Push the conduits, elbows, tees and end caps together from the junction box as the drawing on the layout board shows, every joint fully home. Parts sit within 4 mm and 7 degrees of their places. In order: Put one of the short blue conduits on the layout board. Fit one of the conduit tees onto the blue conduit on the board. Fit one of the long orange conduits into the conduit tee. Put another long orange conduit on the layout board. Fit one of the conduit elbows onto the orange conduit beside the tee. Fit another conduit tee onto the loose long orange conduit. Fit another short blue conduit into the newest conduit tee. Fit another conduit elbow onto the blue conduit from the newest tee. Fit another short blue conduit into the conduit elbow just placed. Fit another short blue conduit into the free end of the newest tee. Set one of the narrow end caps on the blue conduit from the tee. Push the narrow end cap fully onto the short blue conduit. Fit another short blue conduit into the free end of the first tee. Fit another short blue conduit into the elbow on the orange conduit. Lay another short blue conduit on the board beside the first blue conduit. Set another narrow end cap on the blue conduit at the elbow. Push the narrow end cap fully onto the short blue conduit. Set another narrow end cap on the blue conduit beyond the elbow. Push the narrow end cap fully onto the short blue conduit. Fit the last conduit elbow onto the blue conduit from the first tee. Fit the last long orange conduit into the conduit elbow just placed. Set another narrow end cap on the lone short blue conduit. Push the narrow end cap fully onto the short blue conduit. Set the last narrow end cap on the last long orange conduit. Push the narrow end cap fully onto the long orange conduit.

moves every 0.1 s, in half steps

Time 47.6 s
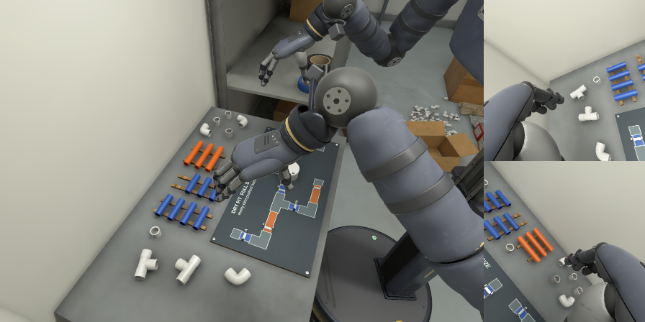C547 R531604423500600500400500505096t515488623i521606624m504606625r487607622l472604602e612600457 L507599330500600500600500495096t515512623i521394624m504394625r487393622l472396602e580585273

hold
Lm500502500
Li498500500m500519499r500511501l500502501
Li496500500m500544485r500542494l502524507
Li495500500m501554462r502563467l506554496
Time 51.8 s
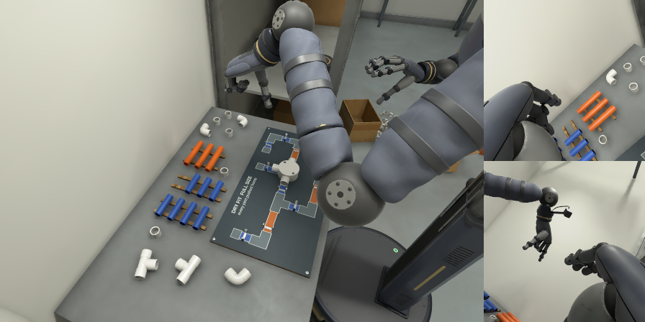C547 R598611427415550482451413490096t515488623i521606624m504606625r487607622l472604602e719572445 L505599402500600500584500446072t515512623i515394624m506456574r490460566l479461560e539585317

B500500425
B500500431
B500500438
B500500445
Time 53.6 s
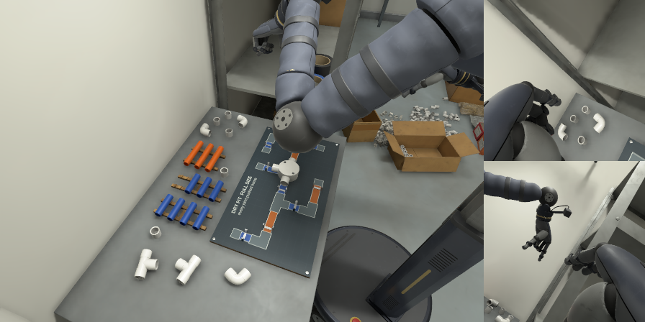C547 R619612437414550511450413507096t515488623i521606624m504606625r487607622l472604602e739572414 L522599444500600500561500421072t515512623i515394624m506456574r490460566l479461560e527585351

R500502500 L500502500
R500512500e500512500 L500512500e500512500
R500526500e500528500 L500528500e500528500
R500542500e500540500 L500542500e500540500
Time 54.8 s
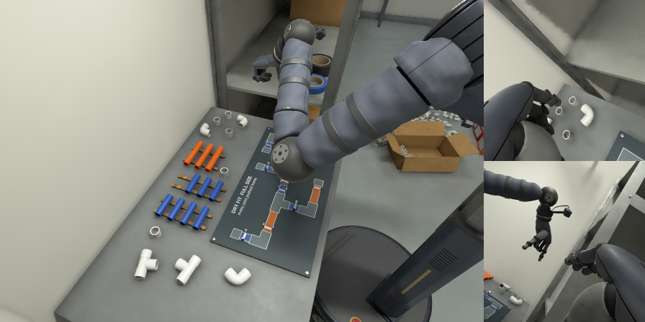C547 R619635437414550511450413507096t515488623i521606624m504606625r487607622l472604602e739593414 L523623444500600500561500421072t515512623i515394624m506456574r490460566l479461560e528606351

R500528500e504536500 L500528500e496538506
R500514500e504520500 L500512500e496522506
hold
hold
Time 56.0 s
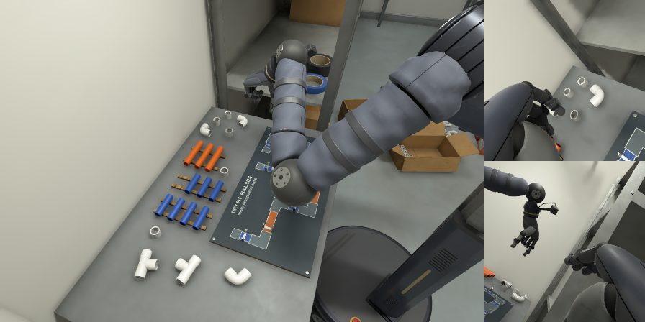C547 R619637437414550511450413507096t515488623i521606624m504606625r487607622l472604602e739598414 L515629430500600500567500426045t515495625i515414626m506456574r490460566l479461560e527609339

L448528408500486500500t500488500i500512500
L448528410500486500500t500490500i500512500
L448528410500486500500t500490500i500512500
L448528410500484500500t500491500i500505500
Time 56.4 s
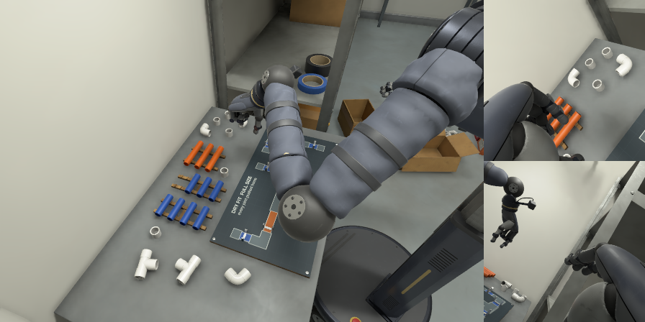C547 R619637437414550511450413507096t515488623i521606624m504606625r487607622l472604602e739598414 L503635410500600500575500434024t515482625i516429626m506456574r490460566l479461560e528602317

L446528408500484500500t500491500i500505500
L446528408498486500500t500494499i500510498m500500499r500500499l500500499
L448530408498486500500t500499500i500503500m501500500l500501500
L448530410500484502500t500493499i500506499m500500499l500500499
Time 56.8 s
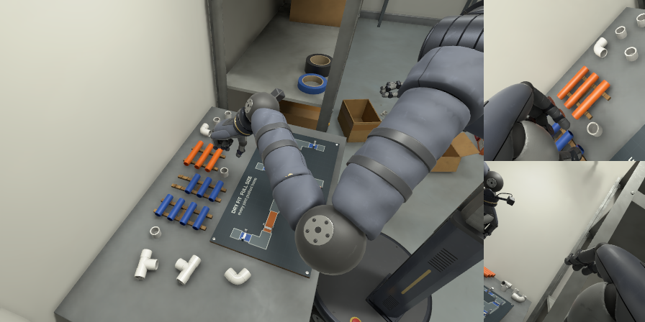C547 R619637437414550511450413507096t515488623i521606624m504606625r487607622l472604602e739598414 L492641391501600500582500442015t515475624i516435625m507457574r490460566l479461559e532592300

L448528410500484502500t501481495i502516495m500500497r500500498l500500498
L448528408500486500500t500499500i500497500m500500501r500500501l500500501
L448530408498486500500r500500501l500500501
L448530408498484500500m500500502
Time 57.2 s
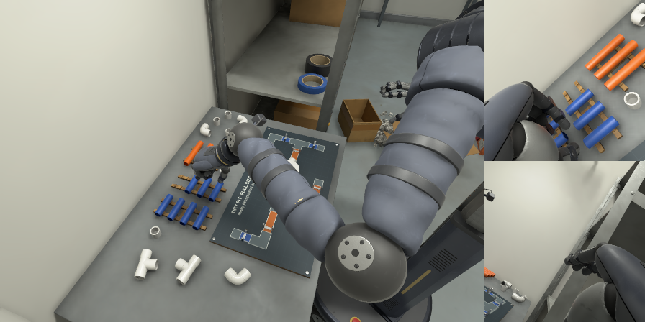C547 R619637437414550511450413507096t515488623i521606624m504606625r487607622l472604602e739598414 L481647371500600500588500452011t515471624i516434625m507457574r490460566l478461559e539587290

L448530410500484500500e528490476
L449534413500486500500
L451538417498486502500
L462538435498490502500
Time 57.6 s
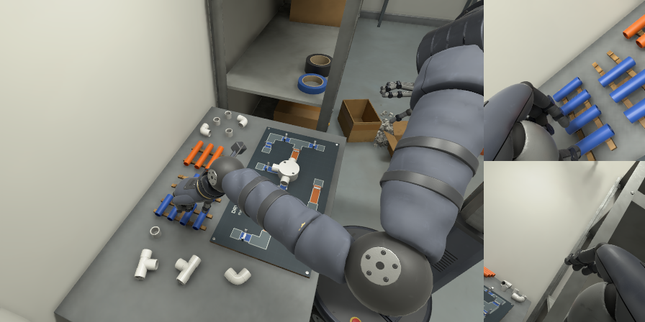C547 R619637437414550511450413507096t515488623i521606624m504606625r487607622l472604602e739598414 L470655353500600500592500461014t515473624i516433625m507457574r490460566l478461559e544586286

L475532458500494500500
L489520479500496500500
hold
hold
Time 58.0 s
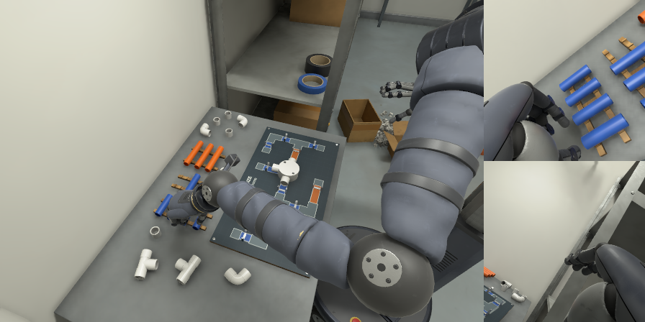C547 R619637437414550511450413507096t515488623i521606624m504606625r487607622l472604602e739598414 L468659349500600500593500463014t515473624i516433625m507457575r490460566l478461559e545587286

hold
L505522510
L509542519
L507546514
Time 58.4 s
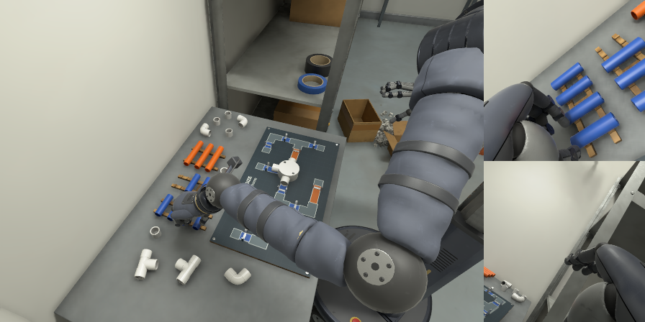C547 R619637437414550511450413507096t515488623i521606624m504606625r487607622l472604602e739598414 L469664351500600500593500463014t515473624i516433625m507457574r490460566l478461559e545590287

L504538506
L502528502
L500518500
hold
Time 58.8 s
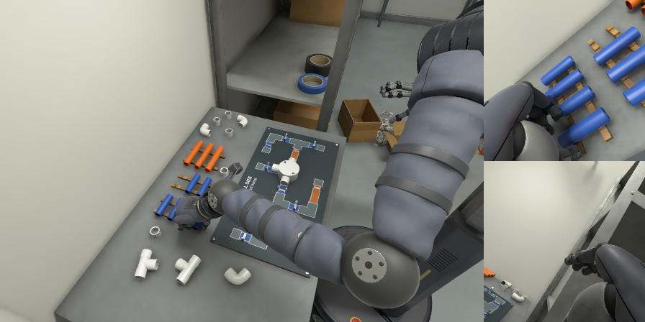C547 R619637437414550511450413507096t515488623i521606624m504606625r487607622l472604602e739598414 L469670352500600500593500463014t515473624i516433625m507457575r490460566l478461559e546594290

hold
L500500500
Lt500494500i500503500
hold
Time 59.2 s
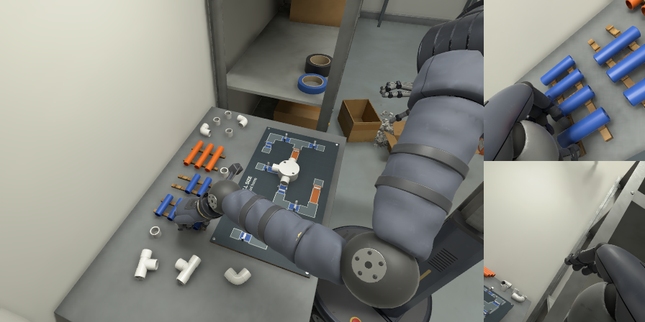C547 R619637437414550511450413507096t515488623i521606624m504606625r487607622l472604602e739598414 L469670352500600500593500463010t515470624i516434625m507457574r490460566l478461559e546594290

Lt500495500i500503500
Lt500496500i500503500
Lt500501500i500503500
Lt500496498i500503499
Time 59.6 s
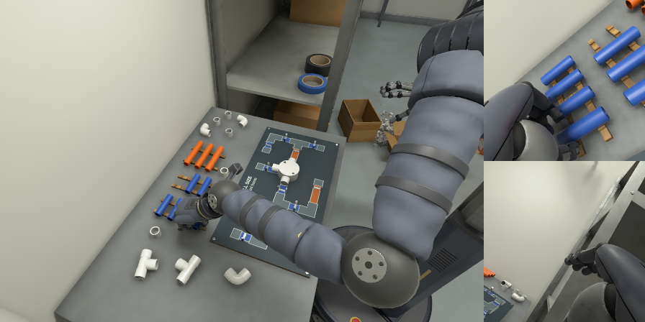C547 R619637437414550511450413507096t515488623i521606624m504606625r487607622l472604602e739598414 L469670352500600500593500463007t515469625i516436625m507457574r490460566l478461559e546594290

Lt501489496i501508497m500500497r500500498l501500498
Lt502483494i502514495r500500497
Lt501484495i502515495m500500497r500500497l501500497
Lm500500497r500500497
